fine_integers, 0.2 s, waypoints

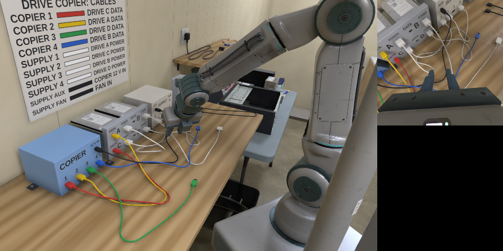R 439 212 116, 54 -4 -84, -7 -100 0, 30. Base. Camera -248 565 548, 76 -45 -47, -48 -88 6
43916,21222,11584,29912,-973,8884,2978,0,0,0

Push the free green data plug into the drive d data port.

39445,21297,11156,29371,-3531,8268,3031,3,1,-1
